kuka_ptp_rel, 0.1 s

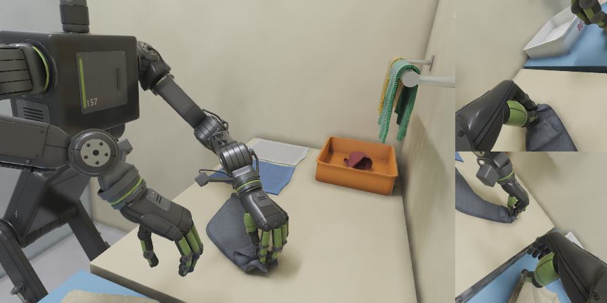R joints 100 70 -116 118 -116 40 -146, 456 -256 929, 1 0 -100, 89 45 1, 34, tips 15 22 124, 21 71 125, 4 71 126, -12 72 121, -27 73 109. L joints 49 8 -61 78 24 -53 28, 574 -79 855, 17 -12 -98, -82 53 -21, 0, tips 15 -36 125, 21 -50 125, 4 -50 126, -12 -47 122, -27 -49 109. Torso joints 440. Base. Camera 712 -644 1293, -36 87 -34, 92 40 5

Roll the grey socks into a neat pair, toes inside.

L: PTP_REL {A1 -1.44, A2 0.85, A3 0.66, A4 2.04, A5 -2.73, A6 1.18, A7 1.57}
